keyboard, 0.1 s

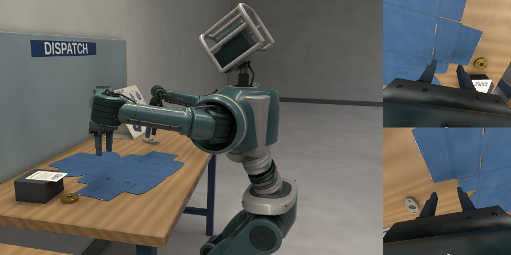R -190 410 1602, -19 98 8, -40 0 -92, 48. L -316 376 1208, -3 100 1, -40 0 -92, 49. Base. Camera 515, 0 23 97, 100 -2 0

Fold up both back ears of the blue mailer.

R> a15 f16 w3 k1 l2 x35 L> a18 f16 s2 x35
